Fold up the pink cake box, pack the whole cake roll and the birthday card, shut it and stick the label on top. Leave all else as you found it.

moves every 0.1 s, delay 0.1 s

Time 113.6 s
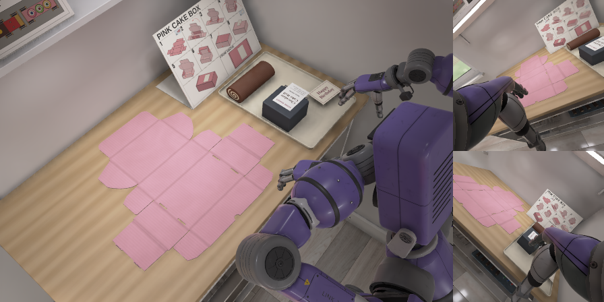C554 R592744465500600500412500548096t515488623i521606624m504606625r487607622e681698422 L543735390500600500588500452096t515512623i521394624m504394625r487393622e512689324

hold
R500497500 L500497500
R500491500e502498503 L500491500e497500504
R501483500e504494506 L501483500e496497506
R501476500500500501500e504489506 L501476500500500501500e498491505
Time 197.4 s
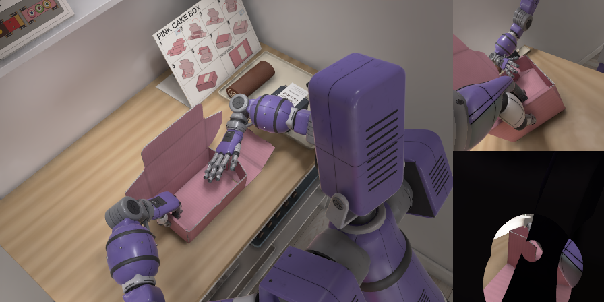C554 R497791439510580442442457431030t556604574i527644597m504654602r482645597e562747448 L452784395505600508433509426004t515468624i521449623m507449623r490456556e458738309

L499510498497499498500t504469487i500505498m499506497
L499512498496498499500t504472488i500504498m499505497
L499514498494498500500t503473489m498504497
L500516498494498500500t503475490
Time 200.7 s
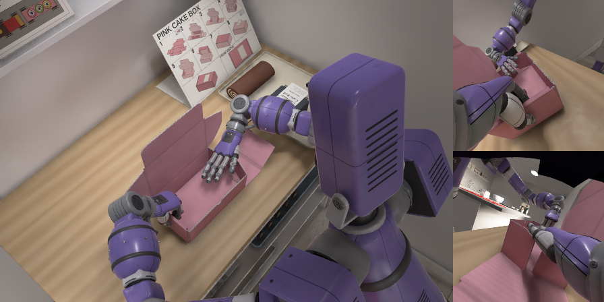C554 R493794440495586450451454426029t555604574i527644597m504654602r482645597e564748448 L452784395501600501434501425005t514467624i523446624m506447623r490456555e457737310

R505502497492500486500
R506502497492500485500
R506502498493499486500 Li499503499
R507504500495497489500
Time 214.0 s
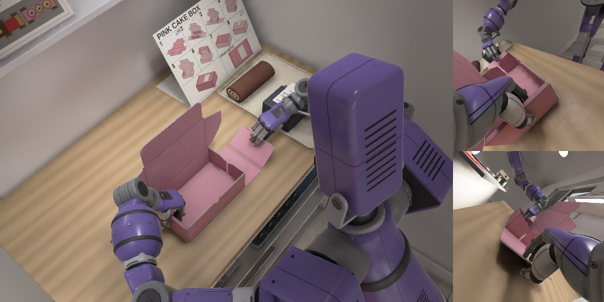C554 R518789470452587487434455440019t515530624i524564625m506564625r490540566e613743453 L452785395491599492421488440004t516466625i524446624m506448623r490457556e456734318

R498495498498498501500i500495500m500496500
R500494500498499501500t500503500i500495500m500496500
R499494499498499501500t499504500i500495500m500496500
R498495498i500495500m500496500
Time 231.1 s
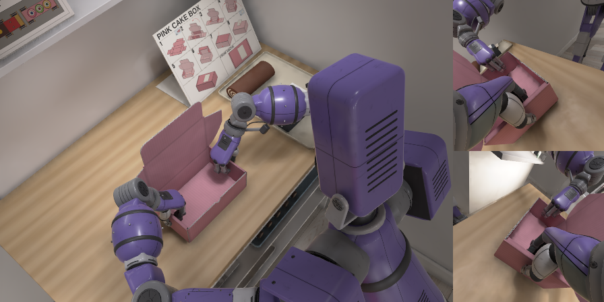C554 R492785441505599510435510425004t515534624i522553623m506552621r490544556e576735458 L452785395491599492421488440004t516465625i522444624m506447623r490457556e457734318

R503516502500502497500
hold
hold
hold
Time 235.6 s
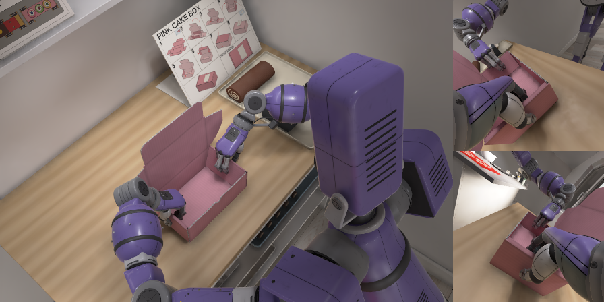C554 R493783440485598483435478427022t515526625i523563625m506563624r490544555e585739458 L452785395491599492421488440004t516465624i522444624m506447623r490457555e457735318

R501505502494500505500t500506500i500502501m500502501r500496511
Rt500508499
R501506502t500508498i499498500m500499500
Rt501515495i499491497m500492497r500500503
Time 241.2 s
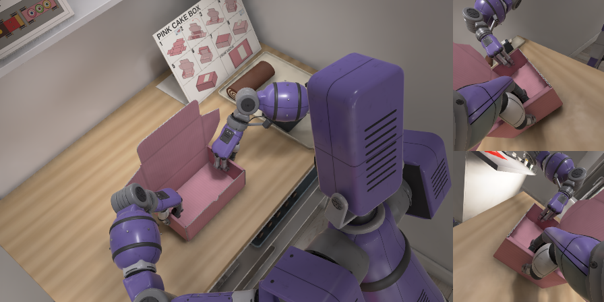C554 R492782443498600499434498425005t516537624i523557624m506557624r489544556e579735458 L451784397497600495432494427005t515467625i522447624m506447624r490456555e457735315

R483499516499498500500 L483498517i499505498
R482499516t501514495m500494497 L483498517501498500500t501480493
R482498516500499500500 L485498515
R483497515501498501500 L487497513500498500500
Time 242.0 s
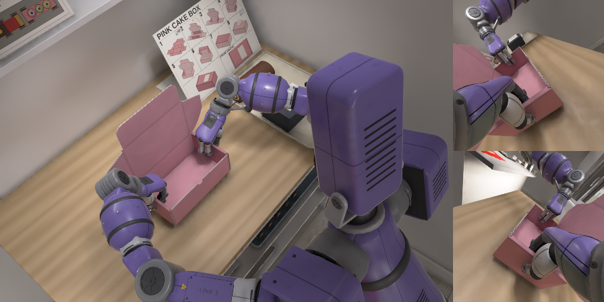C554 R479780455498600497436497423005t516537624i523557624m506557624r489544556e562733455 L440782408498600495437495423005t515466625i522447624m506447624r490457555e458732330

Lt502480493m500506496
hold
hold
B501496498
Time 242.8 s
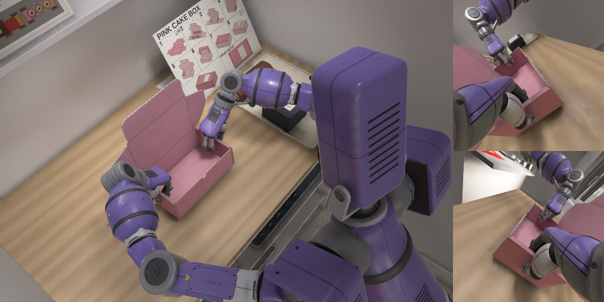C554 R484780462498600498435497424005t516537624i523557624m506557624r489544556e566733458 L444782415498600495435495424005t515466625i522447624m507447624r490457555e460732335

Lt502480493i500504499 B505467484
B505468484
B505471485
B504477488
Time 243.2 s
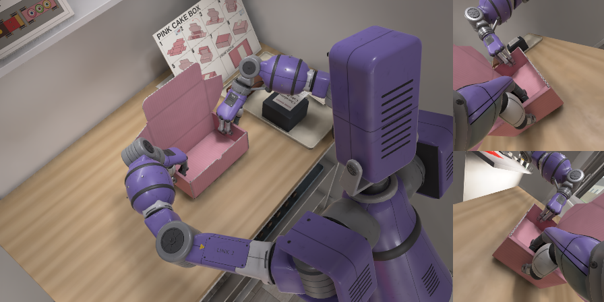C554 R497780478498600497431497427005t516537624i523557624m506557624r489544556e578733470 L455782433498600495432495427005t515466625i523446624m507446624r490457555e467732352

B502484492
B501492496
hold
hold
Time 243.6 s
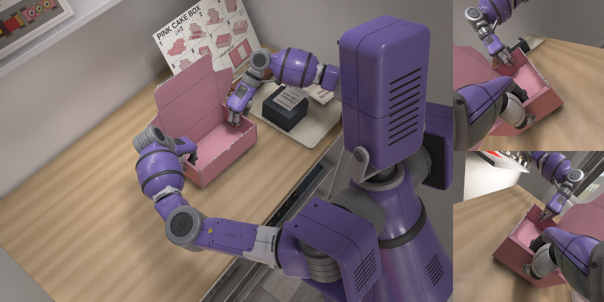C554 R503780485498600497430496429005t516537624i523557624m506557624r489544556e585733476 L460782441497600495430495429005t515466625i523446624m507446624r490457555e471732361

hold
hold
Lt503480493i499505498m498507496
hold
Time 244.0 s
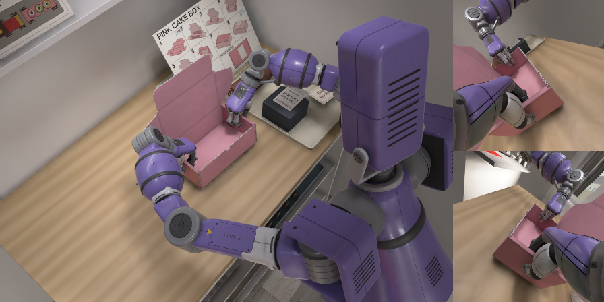C554 R503780484498600497430497429005t516537624i523557624m506557624r489544556e585733476 L460782440498600495430495428005t515466625i523446624m507446624r490457555e471732361

hold
R499502500 L499502500
R498505499 L499505499
R498509499 L498507499501500501500
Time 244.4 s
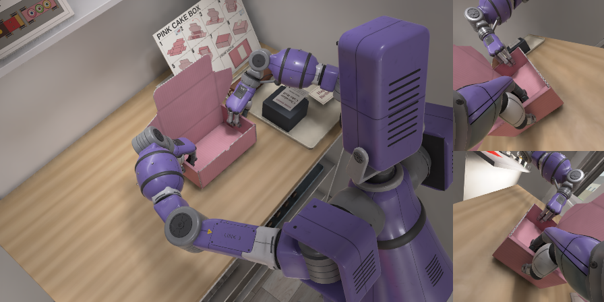C554 R503781484498600497430497429005t516537624i523557624m506557624r489544556e585733476 L460783440498600495430495429005t516466625i523447624m505447623r490457555e471733361

R497509498t501511496i499495498 L497508499t502485495i499503498m500506497
R497508499t500504499i500498499m500498499 L498507499t501495499i500501500m500502500
R498505500t500499500i500501500m500501500 Lt501500500i500499500m500499500r500500501
Ri500502500m500502500 Lt500500499i500498500m500498500
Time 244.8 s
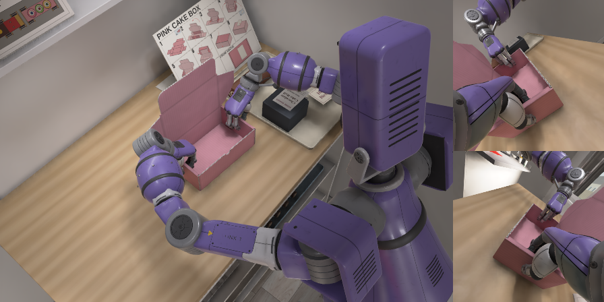C554 R502784484497600498430497429006t516535624i523556624m506556623r489544555e584734475 L459785440496600497430495429006t515468625i523446624m505447624r490457554e471734361

Rt500499499i500503500m500503500 Lt500501499i500497500m500497500
Rt500499499i500503500m500503500 Lt500501499i500497500m500497500
R500500500 L499501499t500503500i500495501m500494501r500501502
R500492500t500499500 L499493499t500502500i501494501m500494501r500503507
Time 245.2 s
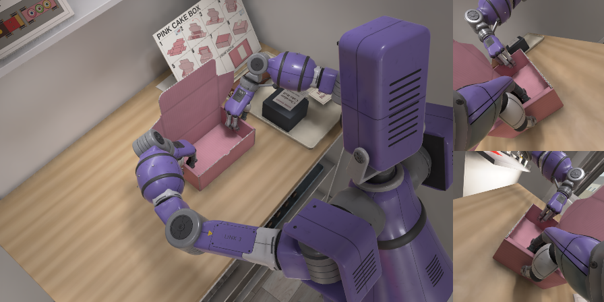C554 R501784484497600498430497429012t516533624i523560624m506560624r489544555e584734475 L459785440496600497430495429012t515470624i523443624m505444624r490456554e471734361

R500482501 L499483499t500501500i501495501m501494501r500502507
R501471501 L499472499t500499500i501496501r500502510
R503467502500500501500t500499501i500501501m500501501r500499503 L499467497501499500500r500501506
R511464507500502505500i500502501m500502501r500497506 L494466491505498499500
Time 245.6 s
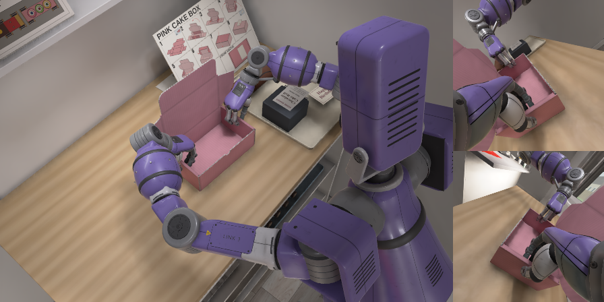C554 R502775484497600498430497429013t516532624i523560624m506560624r489544556e584732476 L459776440496600497430495428019t515471624i524437625m506437625r490460564e470731360

R520465513499505509500t500498500i501502501m500503501r501497506 L489467483510496498500
R527466518499507511500t500499500i501502500m500502501r501498506e545494511 L485468475513494497500
R528468519499508512500r500499504e547494509 L483468471515493497500e493497452
R522477514500506510500i500501500r500500503 L484474475514494497500
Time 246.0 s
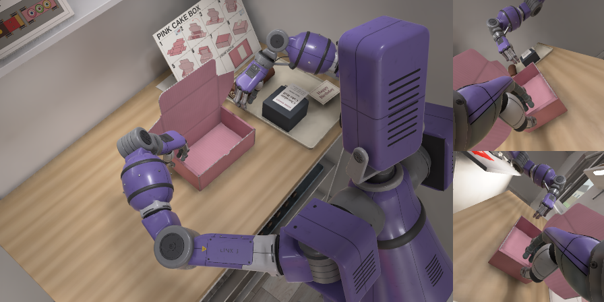C554 R510760490484599498426487434018t515530624i524563625m506563625r490540563e597728480 L454762432499599511435508424019t515471624i524437626m506437625r490460566e467729348

R513488508500503506500r500500502 L489482482510496498500
R505496504 L494491491505498499500
hold
hold
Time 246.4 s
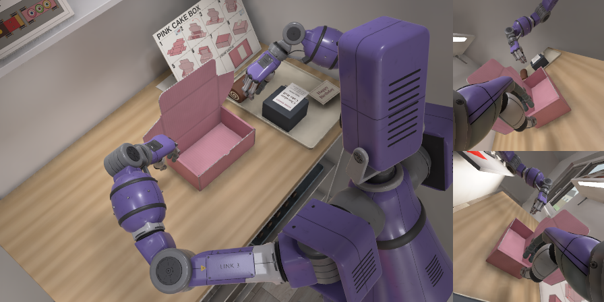C554 R514755493476597499424481437018t515530624i524564625m506563625r490540566e607727482 L450755426500597524440519422019t515471624i524437626m506437625r490460566e465728335

hold
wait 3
R500500499 L500501500
hold
hold
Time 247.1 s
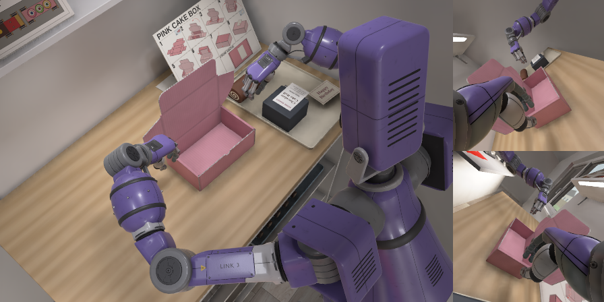C554 R514755493477597499424481437018t515530624i524564625m506563625r490540566e607727481 L450755426500597524440519422019t515471624i524437626m506437625r490460566e465728335

R500500500
hold
Lt500501500i500497500m500499500
Lt500509502i500487502m500493502r500501505
Lt500524502i499474502m499479503r499498526
Lt500533500i498465499m498468502r498471551
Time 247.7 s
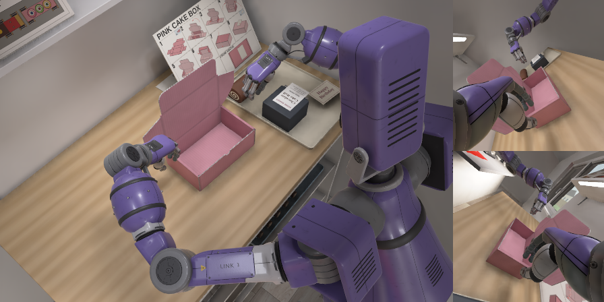C554 R515755493477597499424481437018t515530624i524564625m506563625r490540566e607727482 L450755426500597524440519422029t515475626i524429627m506433626r490461569e465728335

Lt500533497i497473497m498467499r498443549
Li498483496m498476497r499442529
Li499493498m499488498r499459505
Lr500482498
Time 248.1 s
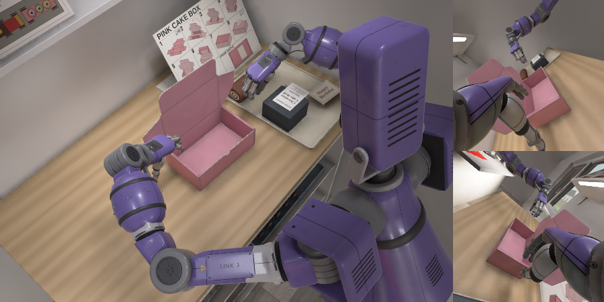C554 R515755493477597499424481437018t515530624i524564625m506563625r490540566e607727482 L450755426500597524440519422096t515511624i521396624m504396626r488406624e465728335

Lr500491498
hold
Rt500499500i500502501m500501500
Rt499491502i500511503m500506502r500499504
Rt499477503i499522503m500520503r499500523
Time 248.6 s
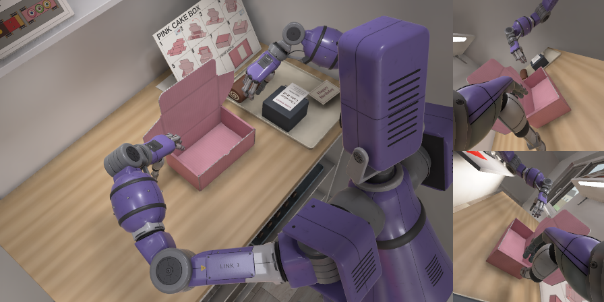C554 R514755493477597499424481437019t515530624i524564625m506563625r490540566e607727482 L450755426500597524440519422096t515512623i521394624m504394625r488393621e465728335

Rt500465500i498534499m499528502r498525549
Rt501467496i497531496m498530499r497552551
Ri498520496m498521498r498564531
Rt500490497m499516497r500541508
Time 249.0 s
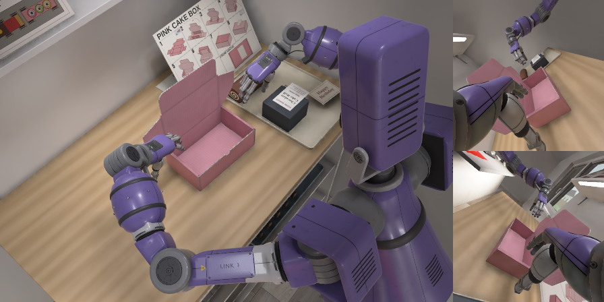C554 R514755493477597499424481437081t515498626i522598626m505591628r488560614e607727482 L450755426500597524440519422096t515512623i521394624m504394625r488393621e465728335

Rr500521498
Rr500508498
hold
hold
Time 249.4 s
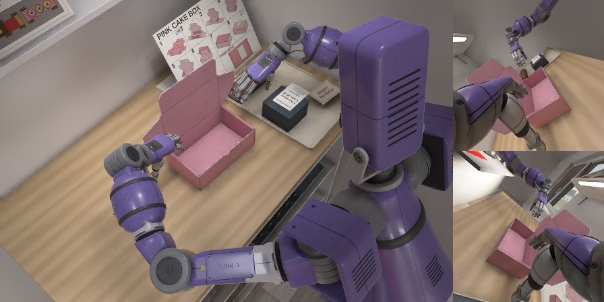C554 R514755493477597499424481437096t515488623i521606624m504606625r488605622e607727482 L450755426500597524440519422096t515512623i521394624m504394625r488393621e465728335

hold
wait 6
R503500507499506499500t500506501i500495501m500494500r500494500
R508501515498512499500
R513502525498519498500t500505501i500495500m500494500r500495500
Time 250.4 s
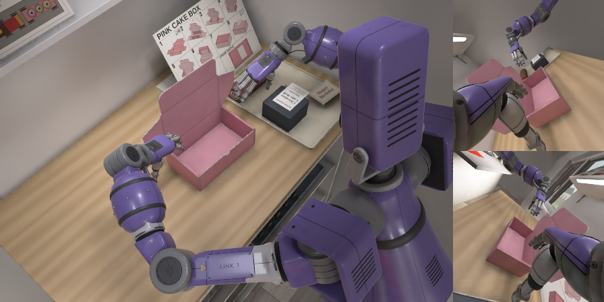C554 R515755495478597500421481442096t515491623i521603625m504604625r488603621e608727482 L450756426500597524440519422096t515512623i521394624m504394625r488393621e465728335

R516502531497525496500t500502501i500498500r500498500
R517502535497528496500
R517502534497527496500
R515502535497527496500
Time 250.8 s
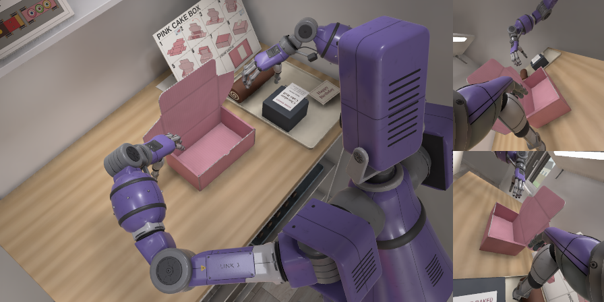C554 R522756508483598503405484475090t515494624i521599625m504600625r488600621e615726482 L450755426500597524440519422096t515512623i521394624m504394625r488393621e465728335

R511502534498527496500
R500503532498527496500e496492502
R490504531497528496500
R481505529497528496500
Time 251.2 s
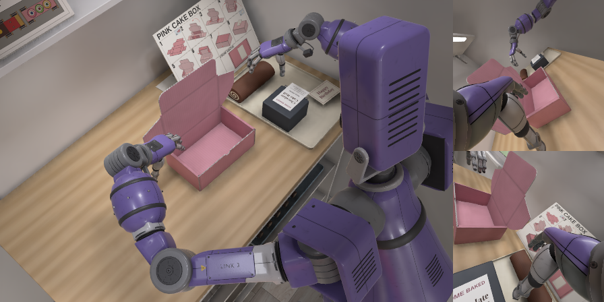C554 R525757522490599503402490514090t515494625i521599625m504600625r488600621e618723482 L450755426500597524440519422096t515512623i521394624m504394625r488393621e465728335

R478505528498527496500
R478504528498527496500
R479505527498526496500
R482504522499522497500
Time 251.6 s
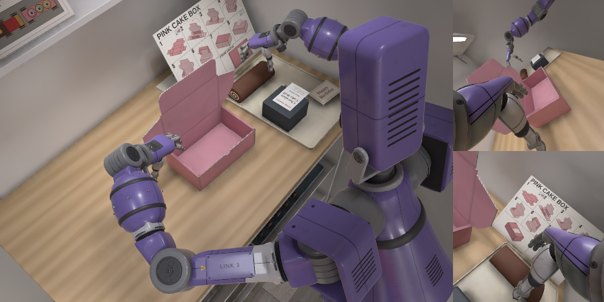C554 R517760534497600501415497552090t515494625i521599625m504600625r488600621e604721483 L450756426500597524440519422096t515512623i521394624m504394625r488393621e465728335

R486503516499516497500
R492501508500508498500
hold
R500500500501500500500
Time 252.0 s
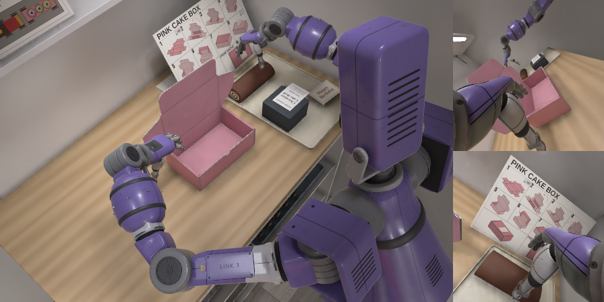C554 R513761540500600499426501567090t515494625i521599625m504600625r488600621e592719481 L450756426500597524440519422096t515512623i521394624m504394625r488393621e465728335

hold
hold
hold
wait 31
R500508501i500499500m500499500r500499500
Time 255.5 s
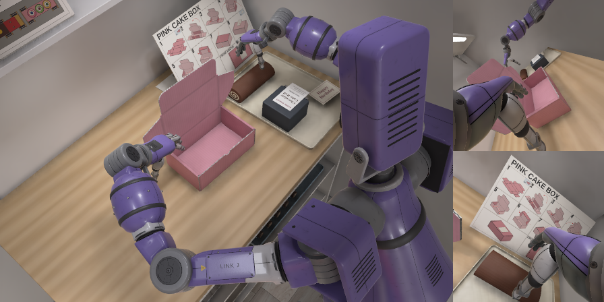C554 R513761540500600500426500567090t515494625i521599625m504600625r488600621e592719481 L450755426500597524440519422096t515512623i521394624m504394625r488393621e465728335

R501517502
R502528503 L500500500
R502535503t500501500
R501538502
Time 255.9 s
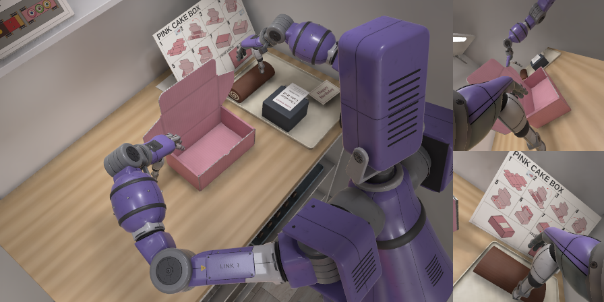C554 R513769541500600500426500567089t515494625i521598625m504599625r488599621e592722481 L450755426500597524440519422096t515512623i521394624m504394625r488393621e465728335

R501537501
R500535501e496511496
R500532500e495510496
R500526500
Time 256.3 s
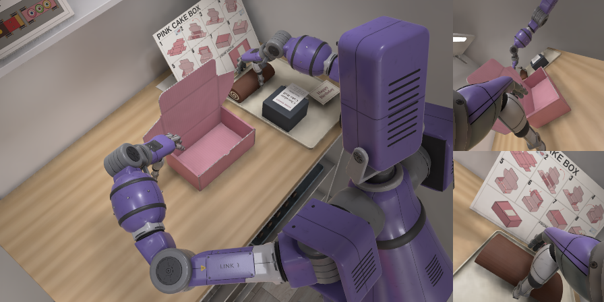C554 R514784541500600500426500567088t515495625i521598625m504599625r488599621e590729479 L450756426500597524440519422096t515512623i521394624m504394625r488393621e465728335

R500519500t500502500i500497500m500497500r500496500
R500512500t500508500i500491500m500491500r500491500
R500507500t500511500i500488500m500487500r500487500
Rt500510499i500488500m500487500r500487500
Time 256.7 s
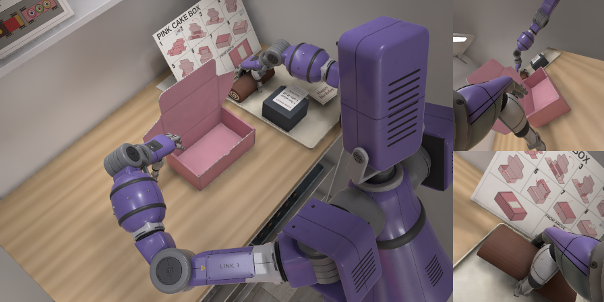C554 R514792541500600500426500567077t515500625i521592625m504593625r488593621e588732477 L450755426500597524440519422096t515512623i521394624m504394625r488393621e465728335

Rt500510499i500495500m500490500r500495500
Rt500504500i500495500m500495500r500495500
Rt500505500i500495500m500496500r500496500
Rt500503500i500498500m499500500r500493500
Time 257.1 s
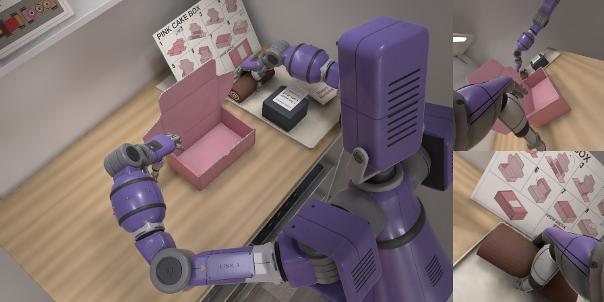C554 R514792541500600500426500567061t515508624i521584625m505583625r488585621e587732477 L450755426500597524440519422096t515512623i521394624m504394625r488393621e465728335

Rt500508500i500498500m500499500
Ri500497500m500498500r500495500
hold
Rt500506500r500496500
Rt500506500i500497500m500498500r500496500
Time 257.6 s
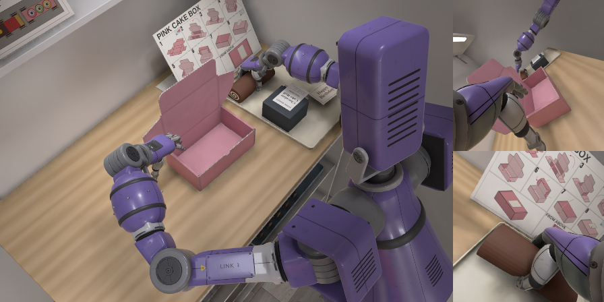C554 R514792541500600500426500567055t515511624i521582625m504581625r488580622e587732477 L450755426500597524440519422096t515512623i521394624m504394625r488393621e465728335

Rr500496500
Rt500506500i500497500m500498500
Ri500497500r500496500
Rm500498500
R500499500t500506500i500497500
R500497500
R500492500i500497500m500498500
R500487500r500496500
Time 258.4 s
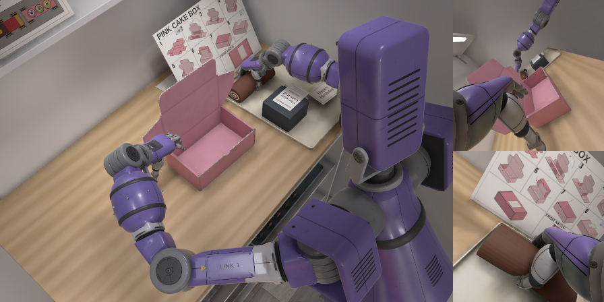C554 R514791541500600500426500567052t516513625i521581625m504580625r488578622e588732477 L450755426500597524440519422096t515512623i521394624m504394625r488393621e465728335

R500479500t499505500
R500473499t499504500
R500465500t499503500i500498500r500497499
R500460500i500499500
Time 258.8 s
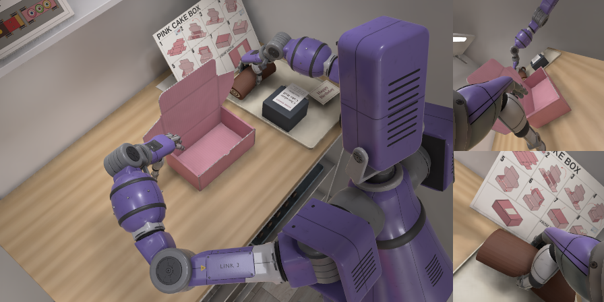C554 R514783541500600500426500567052t516512625i521580626m504579625r488577622e590729479 L450755426500597524440519422096t515512623i521394624m504394625r488393621e465728335

R499458500t500503500
R500461500
R500469500
R500477500t499506499i500497499
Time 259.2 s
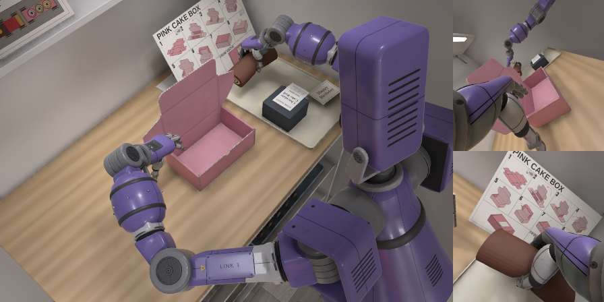C554 R514766541500600500426500567053t516511625i520581626m504579625r488577622e592723481 L450755426500597524440519422096t515512623i521394624m504394625r488393621e465728335

R500487499t499508499i500496500e501491501
hold
Rt500506500i501498500
Rt500504500r500497500
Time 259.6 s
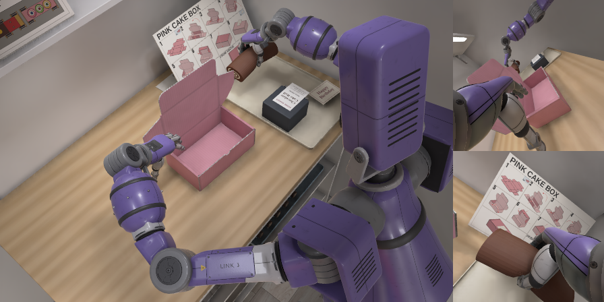C554 R514762541500600500426500567051t516513624i520580626m504579625r488577622e592719481 L450755426500597524440519422096t515512623i521394624m504394625r488393621e466728335

hold
Rt499503500
hold
Ri500499500
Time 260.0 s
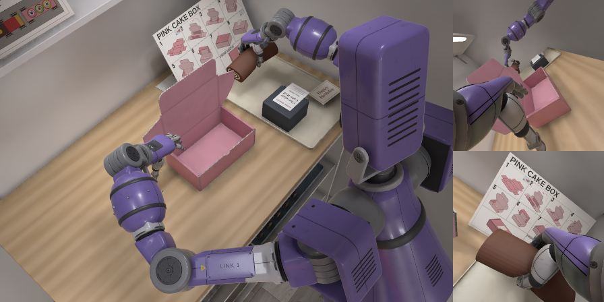C554 R514762541500600500426500567052t516512625i521580625m504579625r488576622e592719481 L450755426500597524440519422096t515512623i521394624m504394625r488393621e466728335

R502499498t499503500
R508499491
R517498483
R526498474
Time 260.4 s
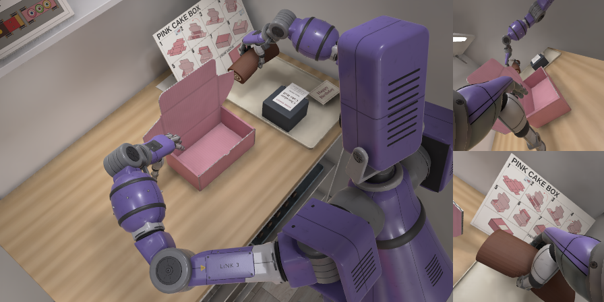C554 R516762538500600500426500567053t516511625i521580625m504579625r488576622e595720482 L450756426500597524440519422096t515512623i521394624m504394625r488393621e466728335

R531497468t500505500i500498500
R531498465
R521498463
R503499461e516498499
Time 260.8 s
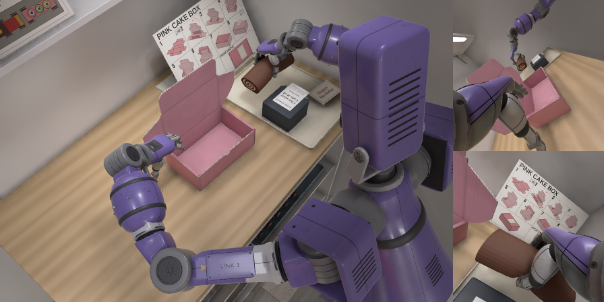C554 R528761525500600501426499567053t516511625i521580625m504578625r488576622e614722482 L450755426500597524440519422096t515512623i521394624m504394625r488393621e466728335

R486499459499501500500e497498501
R476500457
R470500455
R468500454499501500500t499504500
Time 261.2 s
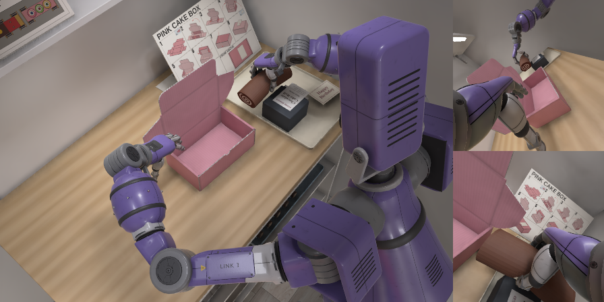C554 R521761508500600500427499568053t516512625i521580626m504578625r488576622e616722482 L450756426500597524440519422096t515512623i521394624m504394625r488393621e465728335

R468500455
R467501456e464504497
R466501460t499507499i500497500m500498500e461502495
R462501461t500509499i500496500e457503492
